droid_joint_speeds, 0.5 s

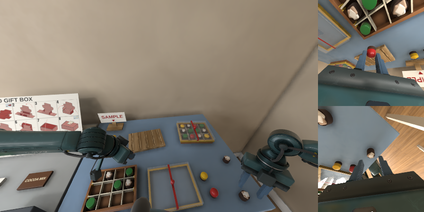R joints 90 101 -109 133 -88 80 -105, 225 -355 65, -19 18 -97, -70 -72 0, 44. L joints 92 44 -108 128 -121 56 50, 405 80 90, 34 -32 -89, 69 73 1, 26. Torso joints 352. Base. Camera 117 -12 520, 83 -11 -55, -13 -99 0

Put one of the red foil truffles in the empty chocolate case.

[0.00, 0.00, 0.00, 0.00, 0.00, -0.01, 0.00, 0.60, -0.03, 0.39, -0.11, 0.34, -0.19, 0.01, -0.03, 0.80, 0.002, 0.000, 0.000, 0.000]
